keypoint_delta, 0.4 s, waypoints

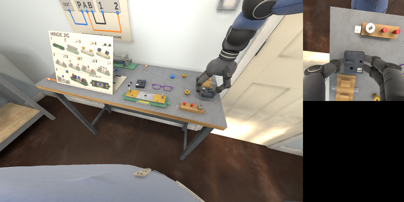R 298 364 395, 0 100 0, -98 0 21, 49, tips 0 -35 176, 15 37 178, -15 37 178. Base. Camera 427, 0 75 66, 100 0 0

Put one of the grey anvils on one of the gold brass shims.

R497478501485500504514500496t500530489i500475493m500476493 B500500500
